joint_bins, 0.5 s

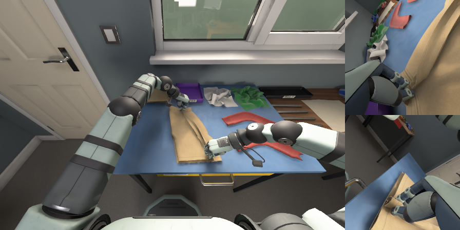R joints 138 71 38 134 33 -29 -110, 325 -160 841, -1 18 -98, -3 98 18, 0, tips 10 28 105, 18 39 105, 3 41 107, -11 40 103. L joints 107 -16 -10 34 -59 -33 -14, 604 -59 844, 1 1 -100, -20 98 1, 0, tips 14 -30 105, 18 -43 106, 3 -40 106, -10 -38 102. Torso joints 599. Base. Head 0 49. Camera 132 -2 1329, 66 0 -75, 0 -100 0

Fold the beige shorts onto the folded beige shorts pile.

132 127 128 128 133 128 130 105 125 87 141 132 163 137 127 157 133 126 152 129 128 127 129 128 130 129 130 113 125 169 141 130 92 137 126 98 134 127 104 129 128 128 128 128 128 128
